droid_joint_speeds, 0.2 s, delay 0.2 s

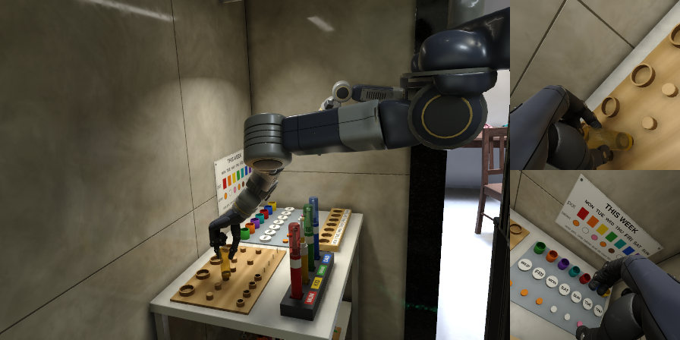R joints 95 87 -82 106 81 -62 13, 441 -420 304, 0 0 -100, 100 -1 0, 50, tips 15 15 124, 23 79 125, 7 79 125, -10 40 66, -21 39 60. L joints -4 79 -118 56 51 -61 80, 601 1 86, 0 24 -97, -100 1 0, 11, tips 15 -28 124, 17 -64 126, 6 -44 70, -10 -40 62, -21 -40 56. Torso joints 687. Base. Camera 154 843 545, 36 -90 -23, -93 -36 -6

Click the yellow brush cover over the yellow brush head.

[0.00, -0.03, -0.04, 0.00, -0.04, 0.03, 0.00, 0.48, 0.000, 0.000, 0.000, 0.000, 0.000, 0.000, 0.000, 0.000, 0.000, 0.000, 0.000, 0.000, 0.000, 0.000, 0.000, 0.21, 0.44, 0.15, 0.90, 0.13, -0.51, 0.29, 1.00, 0.000, 0.000, 0.000, 0.000, 0.000, 0.000, 0.000, 0.000, -0.007, 0.000, -0.002, -0.007, -0.001, -0.001, -0.006, 0.016, 0.000, 0.000, 0.00]
